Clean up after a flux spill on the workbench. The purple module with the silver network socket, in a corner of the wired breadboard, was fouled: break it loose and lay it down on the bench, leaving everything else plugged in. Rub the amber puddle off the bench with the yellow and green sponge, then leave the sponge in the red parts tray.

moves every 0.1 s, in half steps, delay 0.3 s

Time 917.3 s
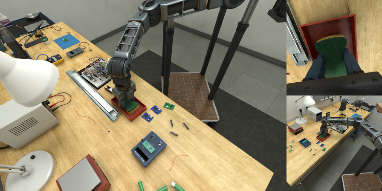C549 R470644360500600500574500567050e503572443

hold
hold
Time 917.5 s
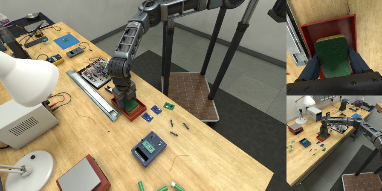C549 R470644359500600500574500567068e503572443

hold
hold
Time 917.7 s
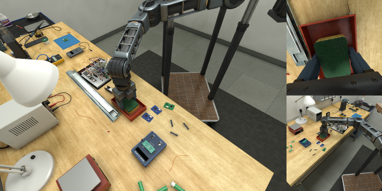C549 R470644359500600500574500568068e503572443

R502478501
R502460501
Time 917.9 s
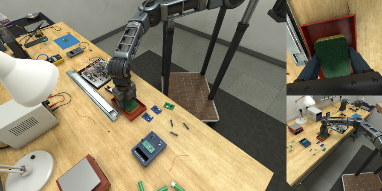C549 R470644359500600500574500568068e503572443

R502436501
R502422501e498456506
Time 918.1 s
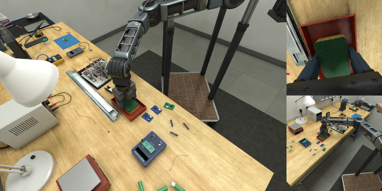C549 R470644359500600500574500568068e503572443

R500412503e498450506
R503416503e497456503
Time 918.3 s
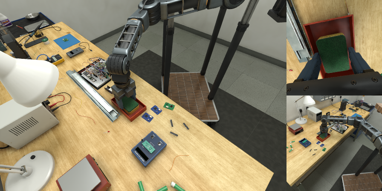C549 R470639359500600500574500568068e503570444

R503436503e500466497
R502452501
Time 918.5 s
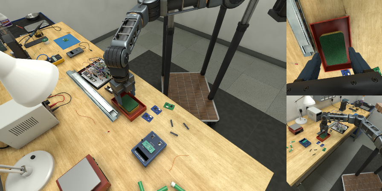C549 R470630359500600499574501568068e502566444

R502478501
hold
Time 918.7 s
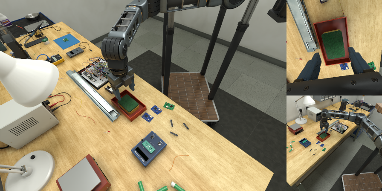C549 R470622359500600499574501568068e502561445

hold
R503496503
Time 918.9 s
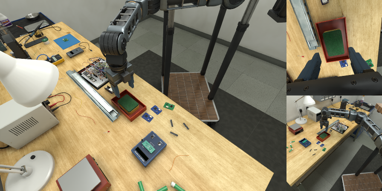C549 R470618359500600500574501568068e502558445

hold
hold
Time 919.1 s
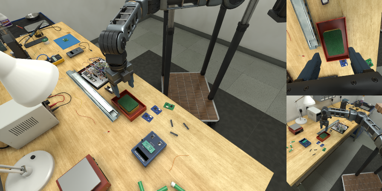C549 R470618359500600500574500568068e502558444

hold
hold
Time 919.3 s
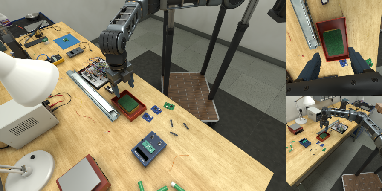C549 R470618359500600500574500568068e502558444

hold
hold
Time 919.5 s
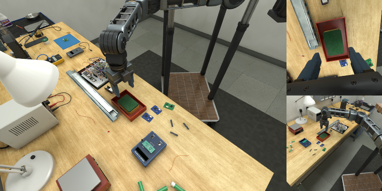C549 R470618359500600500574500568068e502558445

hold
hold
